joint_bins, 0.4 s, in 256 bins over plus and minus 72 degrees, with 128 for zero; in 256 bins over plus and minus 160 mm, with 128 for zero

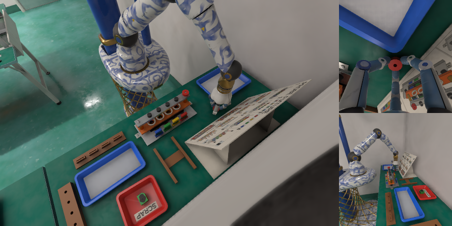R joints -27 44 -3 97 3 40 22, 503 206 18, -1 0 -100, 100 0 -1, 25, tips 0 -21 146, 18 11 146, -17 10 146. Torso joints 518. Base. Camera 746 -204 678, -46 26 -85, 57 82 -5

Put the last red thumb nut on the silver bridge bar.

130 117 129 130 126 137 123 19 128 126 128 132 129 130 124 130 130 128 128 128 128
